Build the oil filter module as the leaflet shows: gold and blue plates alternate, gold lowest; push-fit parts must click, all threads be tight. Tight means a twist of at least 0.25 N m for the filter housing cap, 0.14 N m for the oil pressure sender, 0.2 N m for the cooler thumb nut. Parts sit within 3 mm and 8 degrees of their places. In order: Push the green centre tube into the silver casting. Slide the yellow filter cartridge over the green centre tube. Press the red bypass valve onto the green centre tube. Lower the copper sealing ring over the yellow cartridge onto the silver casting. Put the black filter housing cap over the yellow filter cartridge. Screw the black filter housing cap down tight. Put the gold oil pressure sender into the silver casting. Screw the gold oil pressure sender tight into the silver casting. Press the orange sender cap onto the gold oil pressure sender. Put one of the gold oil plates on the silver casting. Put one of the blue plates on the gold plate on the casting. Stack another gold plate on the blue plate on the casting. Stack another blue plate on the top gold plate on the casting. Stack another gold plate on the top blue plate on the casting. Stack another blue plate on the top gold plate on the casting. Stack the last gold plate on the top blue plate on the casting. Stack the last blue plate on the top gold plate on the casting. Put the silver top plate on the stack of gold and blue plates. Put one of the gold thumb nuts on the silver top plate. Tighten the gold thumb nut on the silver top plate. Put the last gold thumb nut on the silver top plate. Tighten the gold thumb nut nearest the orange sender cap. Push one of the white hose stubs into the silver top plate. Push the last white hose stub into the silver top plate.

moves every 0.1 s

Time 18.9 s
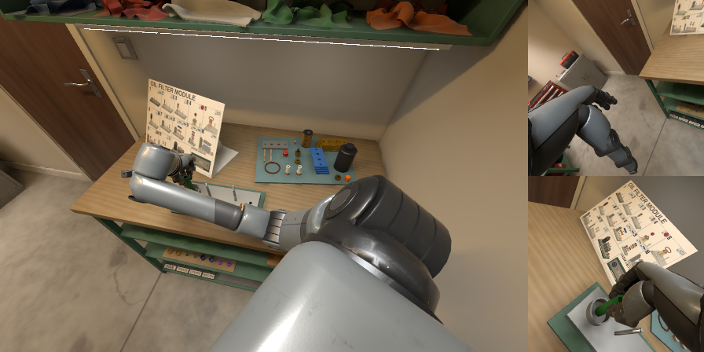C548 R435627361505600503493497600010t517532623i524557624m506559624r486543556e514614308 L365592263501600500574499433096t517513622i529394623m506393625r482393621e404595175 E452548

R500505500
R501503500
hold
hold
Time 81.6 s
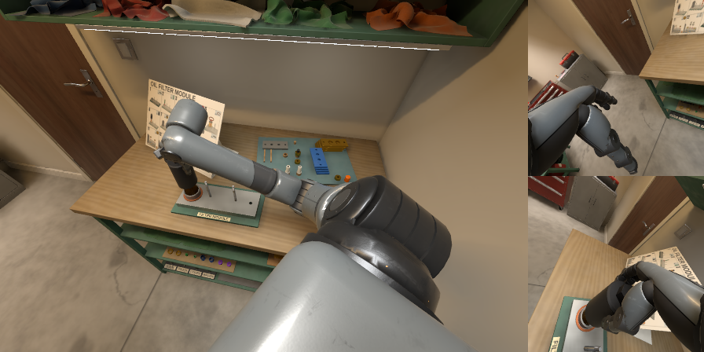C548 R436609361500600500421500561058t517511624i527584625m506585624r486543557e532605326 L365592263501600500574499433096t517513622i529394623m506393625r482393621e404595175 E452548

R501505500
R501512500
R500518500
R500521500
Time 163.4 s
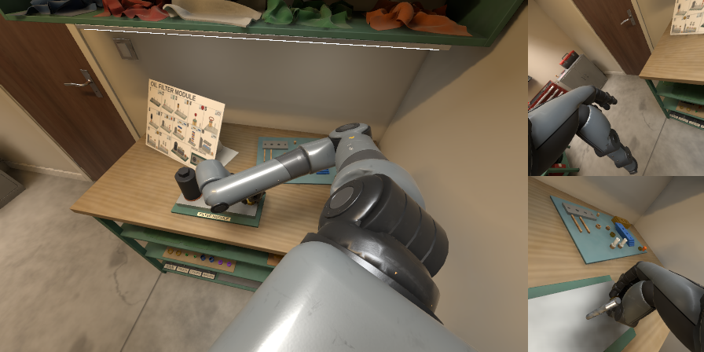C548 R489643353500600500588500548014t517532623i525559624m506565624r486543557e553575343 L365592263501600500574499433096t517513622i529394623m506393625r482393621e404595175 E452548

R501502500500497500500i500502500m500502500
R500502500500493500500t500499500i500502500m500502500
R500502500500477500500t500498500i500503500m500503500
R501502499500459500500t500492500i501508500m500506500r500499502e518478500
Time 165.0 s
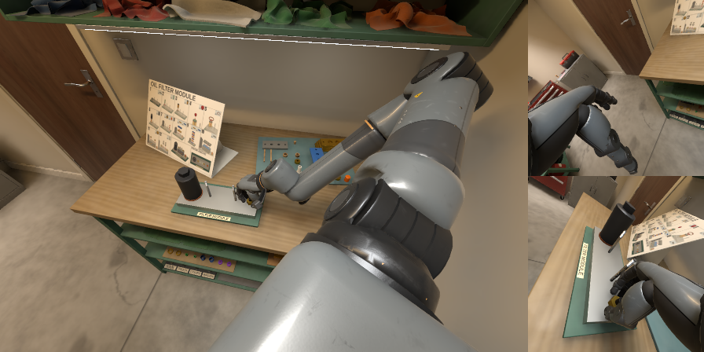C548 R489643351500600500422500563028t519525623i526569624m506571625r487540565e578537333 L365592263501600500574499433096t517513622i529394623m506393625r482393621e404595176 E452548

Rt495491501
Rt497498500i500497500m500497500
R501503501500502501500t500501500i499490500m500491500
R501503501500503501500i499488500m500495500
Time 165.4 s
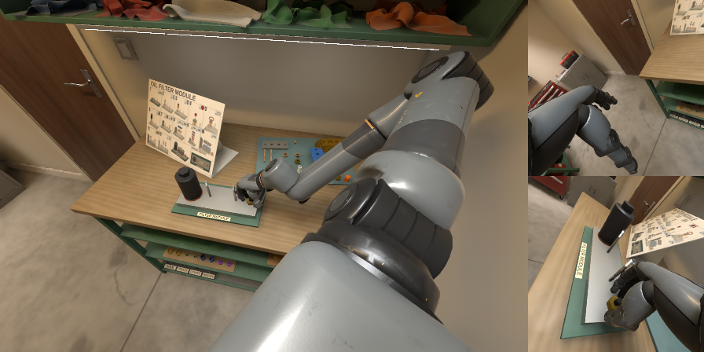C548 R490643352500600500423500564031t516521623i526569625m506568625r487541567e578537333 L365592263501600500574499433096t517513622i529394623m506393625r482393621e404595176 E452548

R500503501500504500500t501501500i499494500m500494500
R500503501500507500500t501507499i500497499m500496499
R499503501500523500500t503524494i499491496m500489495r500500498
R499503501500541500500t505538486i499483493m500483492r500500497e491526511
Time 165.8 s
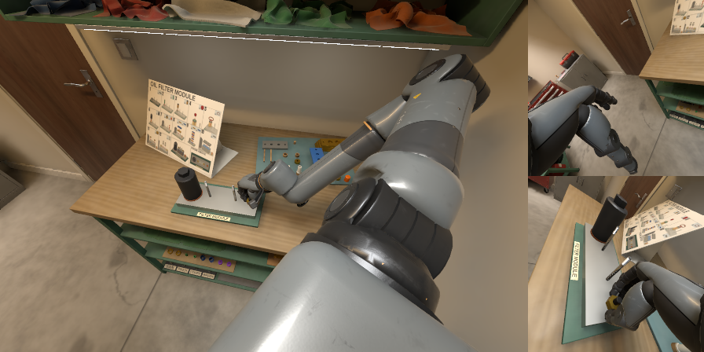C548 R490643352500600500435500576019t516525623i525561624m506560623r487541566e577540334 L365592263501600500574499433096t517513622i529394623m506393625r482393621e404595175 E452548

R498503500500550500500t506539484i499482493m500484492
R498502501501552500500i498481492m500484492r500500497
R498502501501552499500t508538484m500483492r500500497e473545516
R498502502500552499500t508533487i499483494m500486494r500500497
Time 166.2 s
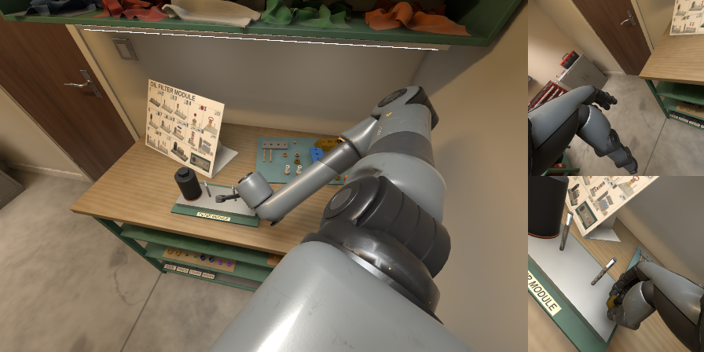C548 R490643352500600500504500600015t513528622i525560623m506559623r487541562e569555340 L365592263501600500574500433096t517513622i529394623m506393625r482393621e404595176 E452548

R498502502500552499500t508530489i499485495m500487494r500500497
R498502502501552499500t508528490i499487495m500489495
R497502502501552499500t507522494i499491497m500492497r500501497e470534504
R497502503500548500500t506517496i499492498m500494498
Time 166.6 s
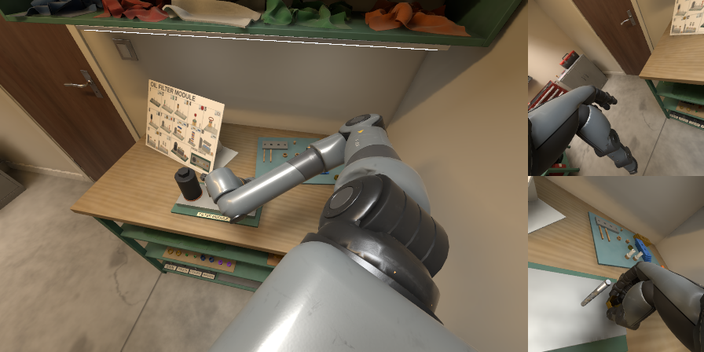C548 R490643352500600500573500569016t514527623i525560624m506559624r487541559e557571344 L365592263501600500574500433096t517513622i529394623m506393625r482393621e404595176 E452548

R497502503500530500500i499492497r500501498
Rm500493497r500501499
R497503503500503500500
Rt507520494i499489496m500491496
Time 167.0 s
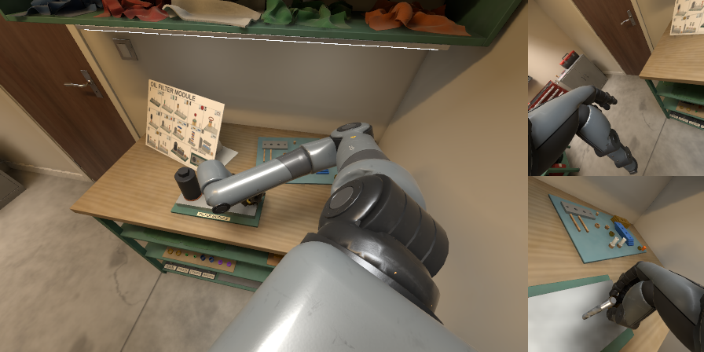C548 R490643352500600500588500547017t514527623i525561624m506560624r486542557e553575343 L365592263501600500574500433096t517513622i529394623m506393625r482393621e404595176 E452548

Rt507523493i499488496m500490495
Rt506518495i499490497m500492496
R497502503501499500500t502506499i500497499m500497499
R497502503501497500500t500499500i500501500m500501500
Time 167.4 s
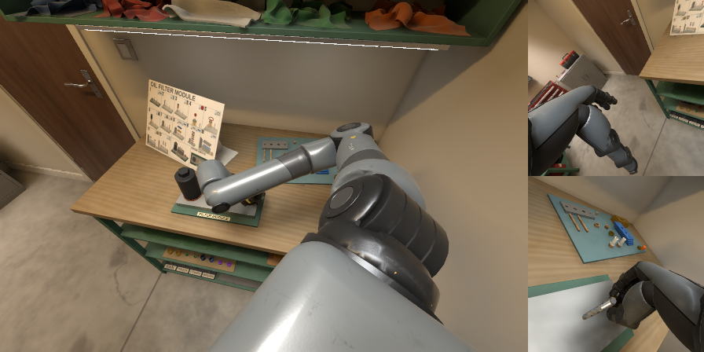C548 R490643352500600500588500547017t514527623i525562624m506560624r486542557e553575343 L365592263501600500574500433096t517513622i529394623m506393625r482393621e404595176 E452548

R497503503500497500500t500498500i500501500m500501500
R497503503500494500500t500497500i500502500m500502500
R497503502500477500500t501497500i500502500m500501500
R498503501500459500500t501494500i501507500m500506500r500499502e517477501
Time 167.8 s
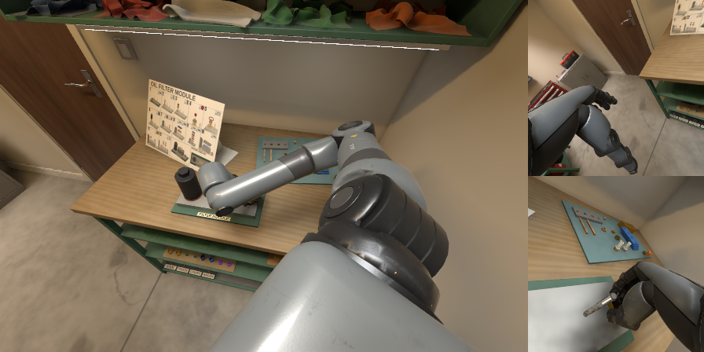C548 R489643353500600501579499561022t514525623i525564624m506564624r486542557e555572343 L365592263501600500574499433096t517513622i529394623m506393625r482393621e404595176 E452548

R499503500500450500500t502493501i501509500m500509500r500499505
R500503499500448500500t502493501i501509500m500509500r500498506 L500500502
R501503498500448500500t502494501i501507500m500507500r500499506
R502503497500448500500t500494501i500501500m500501500r500499505
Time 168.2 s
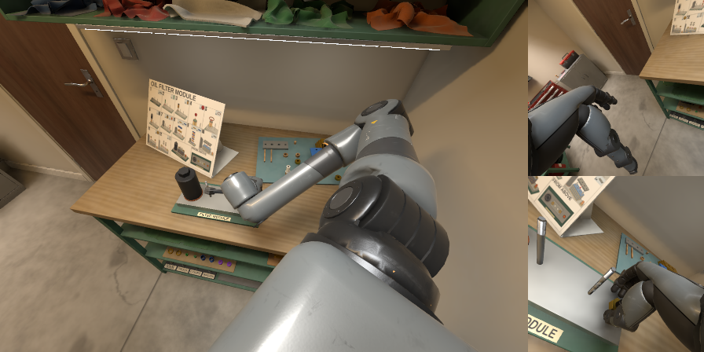C548 R489643353500600501516499599036t519521623i526574624m506574624r487540563e567559341 L365592263501600500574499433096t517513622i529394623m506393625r482393621e404595176 E452548

R503503497500448500500i500498500m500498500
R503503498500448500500t498496501r500500502
R503503498500448500500
R503503499500452500500t497498500
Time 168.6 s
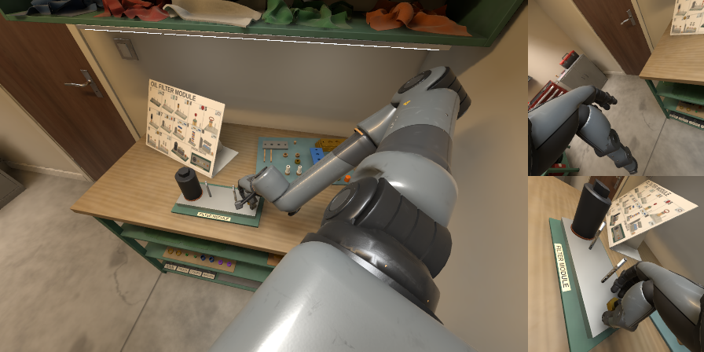C548 R489643352500600501443499582037t519518624i526572624m506572624r487540566e576542335 L365592263501600500574499433096t517513622i529394623m506393625r482393621e404595176 E452548

R504504499500470500500
R503503500500488500500t496499500
hold
Rt496499500
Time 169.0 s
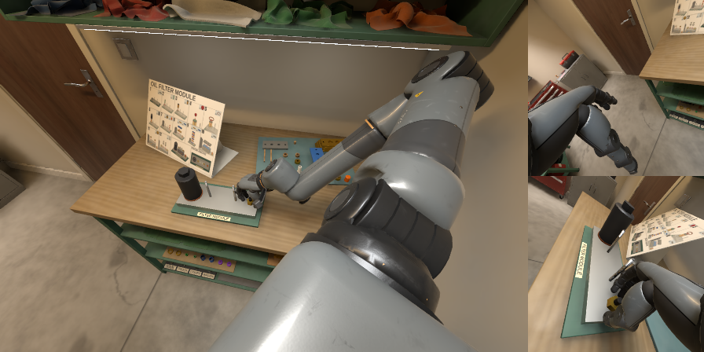C548 R490643351500600500422500563037t517519624i526572624m506572624r487540567e578537333 L365592263501600500574499433096t517513622i529394623m506393625r482393621e404595176 E452548

Rt498502500i500499500m500498500
R500503501500502501500t500508500i499493500m500492500 L500500500
R500504501500503501500t500512500i499490500m500489500
R500504501500503500500t500513499i499491500m500495500 L500500500
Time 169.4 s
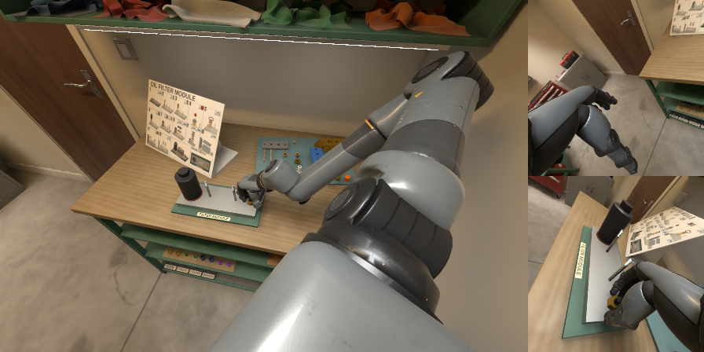C548 R490643352500600500424500565026t516522624i525565624m506565625r487540567e577537334 L365592263501600500574500433096t517513622i529394623m506393625r482393621e404595176 E452548

R500504501500507500500t501508499i500496500
R499504502500524500500t501507499i500502500
R499504502500542501500t502507498i500497499m500496498
R499504501501550500500t504523493i499489497m500489496r500500498e484537516
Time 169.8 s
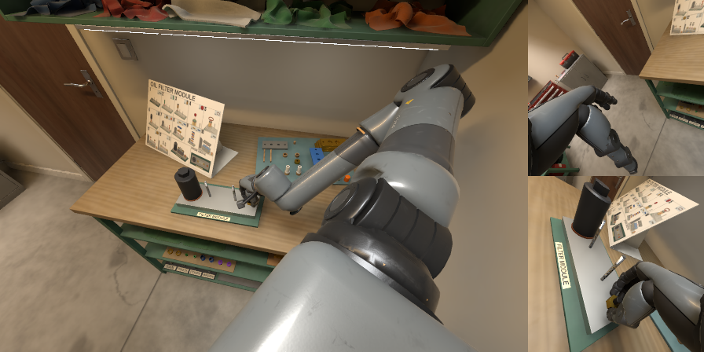C548 R490643352499600499458500591019t514528623i525563624m506562624r487540567e576543335 L365592263501600500574499433096t517513622i529394623m506393625r482393621e404595176 E452548

R498504501501551500500t507536485i498481494m500483493r500500497
R497503501501552499500t508539482i498480492m500484493r500500497
R497503502500552499500t510538483r500500497
R498503502500552499500t511535486i499484494m500487494r500500497
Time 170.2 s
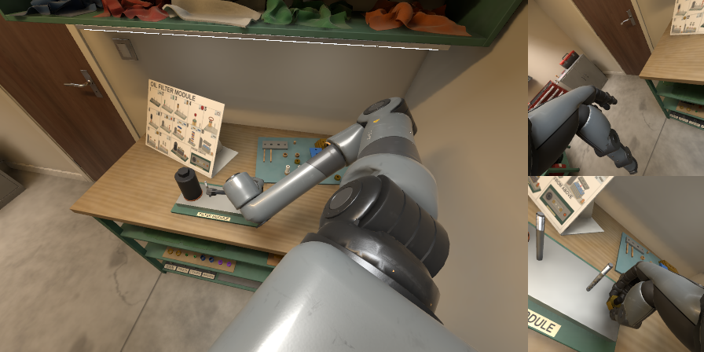C548 R490643352500600500532500595014t509530622i525560624m506560623r487540563e566560342 L365592263501600500574499433096t517513622i529394623m506393625r482393621e404595176 E452548

R498503502500552500500t512531488i499486495m500488495r500500497e468537507
R498503502500552499500t512528490i499489496m500490496r500500497
R498503503500548499500t512523493i499490497m500492497r500500497
R497503503500530499500t511520494i499492497m500494497
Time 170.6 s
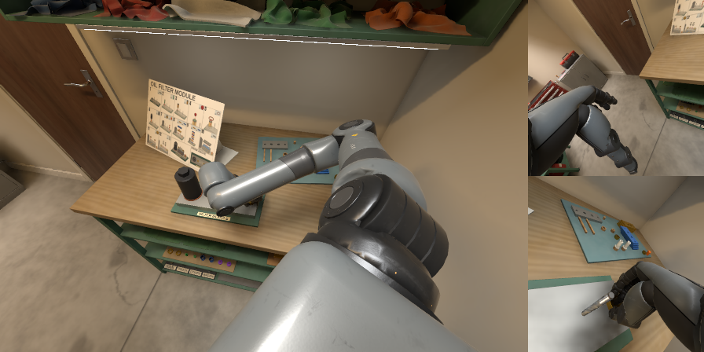C548 R490643352500600500586500551015t511529623i525561624m506560624r487540559e555573344 L365592263501600500574500433096t517513622i529394623m506393625r482393621e404595176 E452548

R497503503500511500500t510518495i499493498m500495498r500501498
Rt510516496m500495498
R498503504500501500500t509517496m500494498r500501499
Rt507514496i499493498m500495498
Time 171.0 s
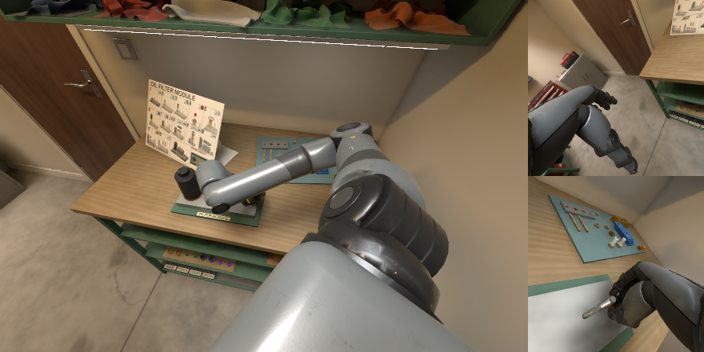C547 R490643352501600500588500547016t513529623i525562624m506561624r487541557e553575344 L365592263501600500574500433096t517513622i529394623m506393625r482393621e404595176 E452548

R497503504500499500500t502505499i500497499m500498499
R497503504500498500500t499500500i500500499m500501500
R497503504500497500500t500499500i500501500m500501500
R498503503500494500500t500498500i500501500m500502500
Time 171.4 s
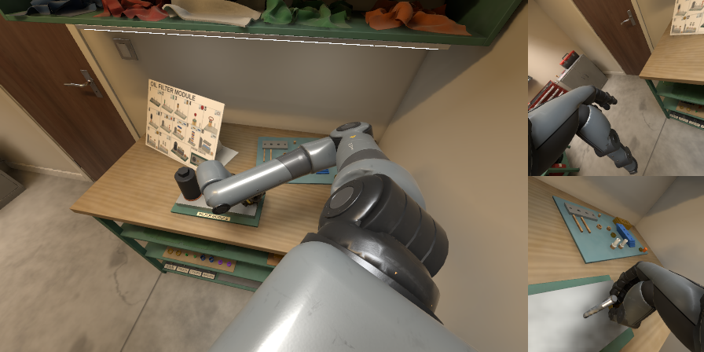C548 R489643352501600500586499551019t511529623i525564624m506564624r487541557e553574343 L365592263501600500574499433096t517513622i529394623m506393625r482393621e404595176 E452548

R498503502500477500500t501497500i500502500m500501500e509488501
R498503501500459501500t502494500i501506500m500505499r500499502
R499503500500450501500t504492501i501509501m500507500r500499505
R500503498500448500500t505493501i501509501m500507500r500499505
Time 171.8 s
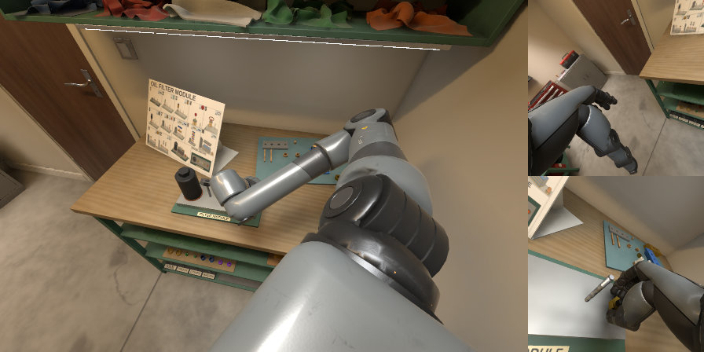C548 R489643353500600501543500590030t515523623i526570624m506570624r487540560e561566343 L365592263501600500574499433096t517513622i529394623m506393625r482393621e404595175 E452548

R501503498500449500500t504494501m500504501r500499506e529463492 L501500502
R502503498500449500500t503496501i500505500m500501500r500500505
R502504498500448500500m500499500
R502504498500448500500t499499500i500499500
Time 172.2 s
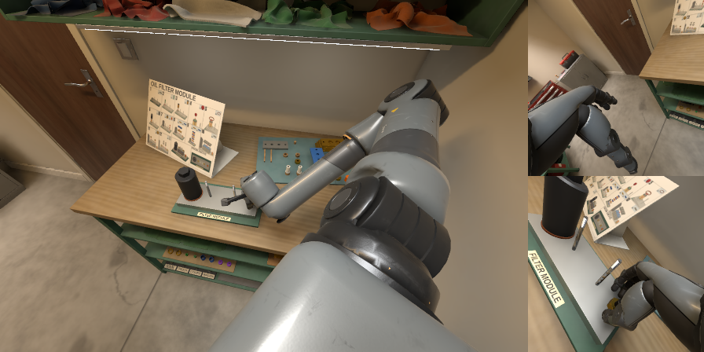C548 R489643352500600501468499595036t521521624i526576625m506572624r487540566e573550338 L365592263501600500574499433096t517513622i529394623m506393625r482393621e404595176 E452548

R503504498500448500500t497504500i500497500m500498500
R504504499500452500500t497511498i499493499m500495499r500500498
R505504500500470500500t498517496i499491498m500492498r500500497
R503503501499489500500t498512497m500494498
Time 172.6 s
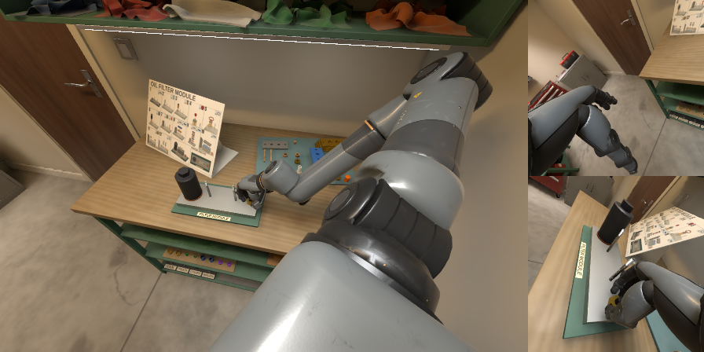C548 R490643351500600500423500564019t520531622i525568623m506566623r487540564e577538334 L365592264501600500574499433096t517513622i529394623m506393625r482393621e404595176 E452548

Rt498506499i500497500m500498500r500500497
Rt497501500i500501501r500500497
R499502503501500500500t498503500i500500501m500499500 L499500500
R499502503501501500500t499516495i500494499m500493497r500501498
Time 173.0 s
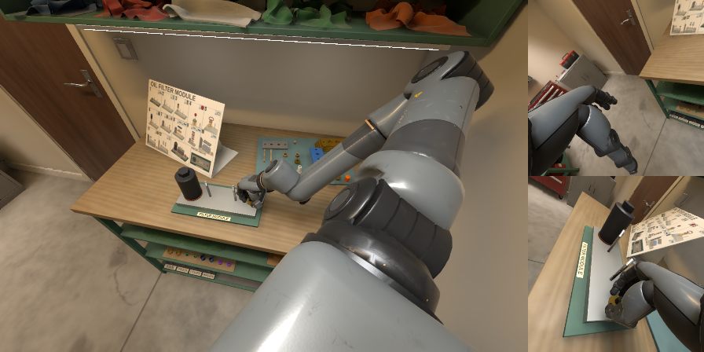C548 R490643351500600500423500564018t520531622i525566624m506565623r487540561e577537334 L365592263501600500574499433096t517513622i529394623m506393625r482393621e404595176 E452548

R500502503501502500500t501530487i499487496m500487494r500501498
R500503503500503500500t502534484i499485495m500485494r500501498
R499502504500507500500t503535484i499486495m500482493r500501498
R498502505501524500500t503534484i499486495r500501498
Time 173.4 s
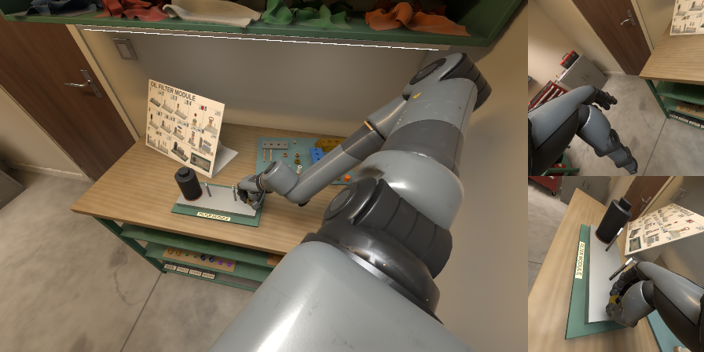C548 R490643351500600500429500571013t519533622i525561623m506564623r487542558e577538334 L365592263501600500574499433096t517513622i529394623m506393625r482393621e404595176 E452548

R498502505501542500500t503534483r500501498
R499502505500550500500e485536514
R499503505500552500500t503534484i499488496e479541516
R500503505501552499500e473543516
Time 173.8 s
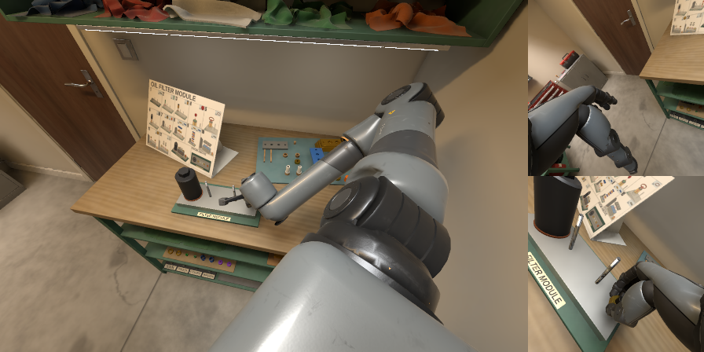C548 R489643352499600500495500600013t519532622i525560623m506564623r486543557e572551339 L365592263501600500574500433096t517513622i529394623m506393625r482393621e404595176 E452548

R500502505500552499500t503532485i499490496m500485493
R500503504500552499500t502530487i499491497m500486494
R501503504500552499500t502529487i499492497 L500500503
R502502504500552499500t502528488m500487494e472531503
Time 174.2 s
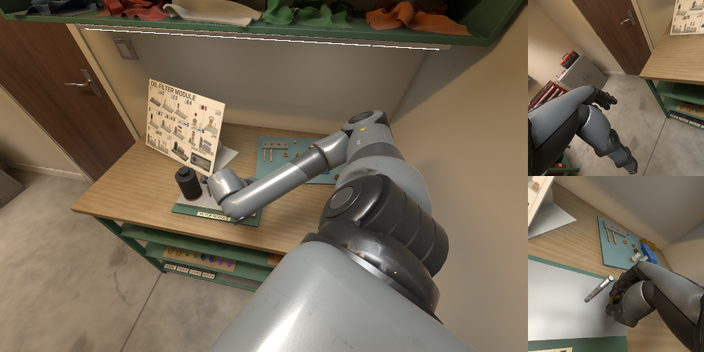C548 R489643352499600500566501575014t519532622i525561623m506564623r486543557e560567343 L365592264501600500574499433096t517513622i529394623m506393625r482393621e404595176 E452548

R501502503500548498500t502527488i499493497e475524502
R501502502500530498500t502527489m500487495
R501502502500511499500t503527489
Rt504529487i499491497m500484493
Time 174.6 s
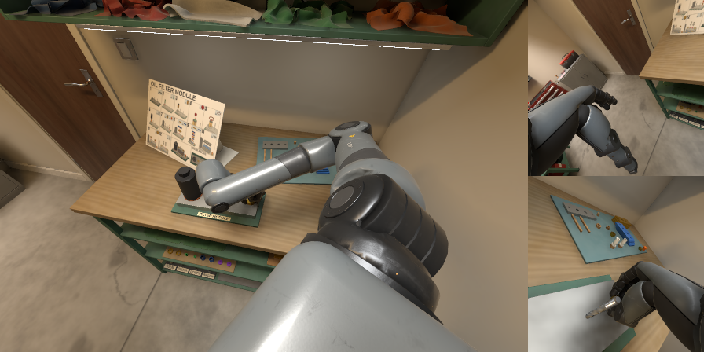C548 R489643352500600500588500548014t518533622i525561623m506565624r486543557e553574343 L365592263501600500574499433096t517513622i529394623m506393625r482393621e404595176 E452548

hold
Rt503523491i499493498m500488495
Rt501508498i500498499m500496499
R501502502500498500500t500499500i500501500m500501500 L500500500
R501502501500497500500t500499500i500501500m500501500
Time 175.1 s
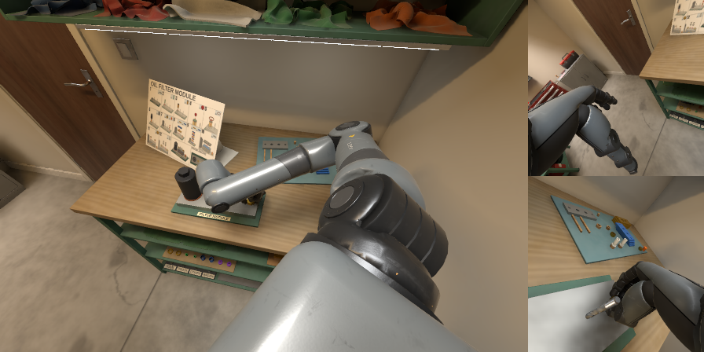C548 R489643353500600500587500549016t518532622i525562623m506566624r486543557e553574344 L365592263501600500574499433096t517513622i529394623m506393625r482393621e404595176 E452548

R501502501500493500500t500498500i500502500m500502500
R500503500500477499500t500498500i500503500m500502500
R500503499500459499500t499493500i501506500m500506500r500499502
R501502498500450500500t498490501i501506501m500507501r500499505
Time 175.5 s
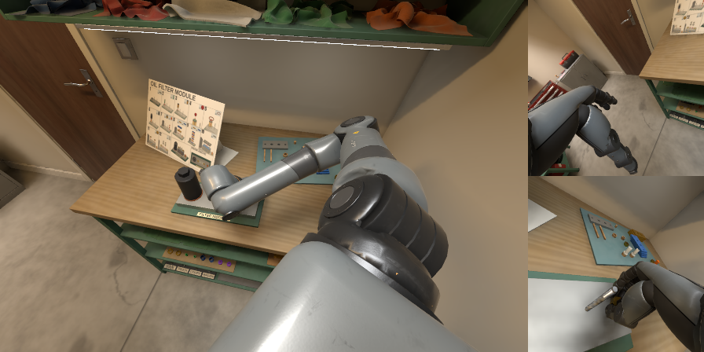C548 R489643353500600501567499575021t519530622i525565623m506569624r486542557e558569343 L365592263501600500574499433096t517513622i529394623m506393625r482393621e405595175 E452548

R502502497500449500500t497489502m500507501r500499505
R502503497500448500500t497491502i500503501m500505501r500499506
R502503497500448500500t497493501r500499505
R502503497500448500500t497494501m500499500r500499504
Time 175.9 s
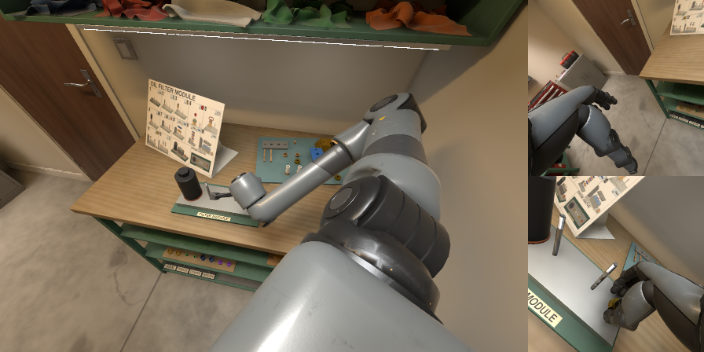C548 R489643352500600501497499600035t518522623i526570624m506576625r487541564e570555340 L365592263501600500574499433096t517513622i529394623m506393625r482393621e404595176 E452548

R503504498500448500500m500496500
R503504498500448500500t497496500i500501500
R504504499500452500500t497497500
R504504500500469500500t497498500
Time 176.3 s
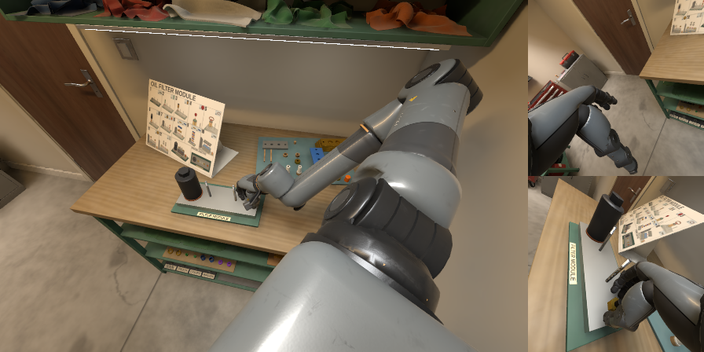C548 R489643352500600501429499571036t517519624i526571624m506572625r487540566e577539334 L365592263501600500574499433096t517513622i529394623m506393625r482393621e404595176 E452548

Rt497499500
R503504502 L501500502
Rt499504500i500499500m500498499
Rt500510499i500496500m500495499r500500498
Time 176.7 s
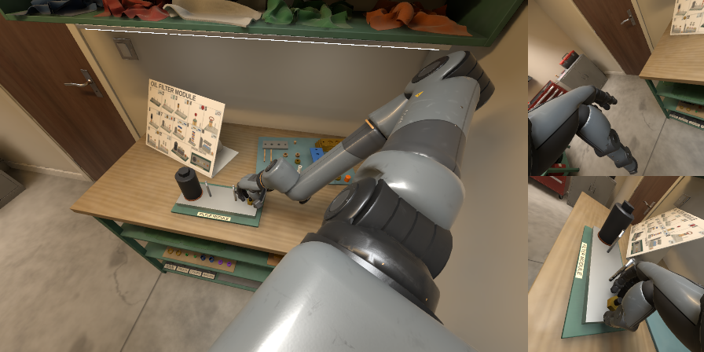C548 R490643351500600500423500563035t517520624i526571624m506571624r487540566e578537333 L365592263501600500574499433096t517513622i529394623m506393625r482393621e404595176 E452548

Rt501517497i499493499m500492498r500500497
R500504502500501501500t502529492i499487497m500487496r500500497 L500500501
R499504501500502501500t504537484i498481494m500482493r500500497
R499503501501503500500t505534484r500500497
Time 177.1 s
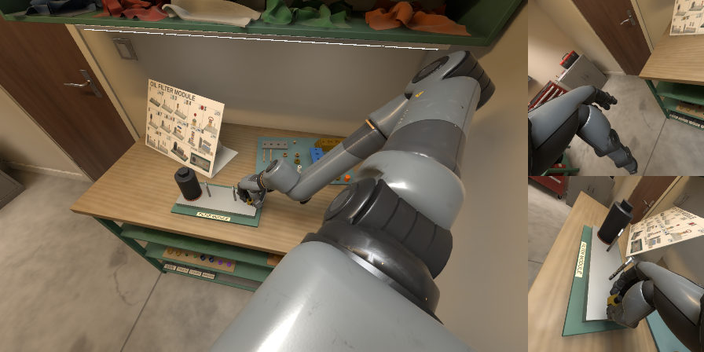C548 R490643351499600500423500564017t517531622i525564623m506564623r487540563e577537333 L365592263501600500574499433096t517513622i529394623m506393625r482393621e404595176 E452548

R499503502501507500500t505534484i499483494m500482493r500500497
R498503503500524500500t505534484r500500497
R498503503500542500500m500482492e491526512
R498503503500550500500r500501498
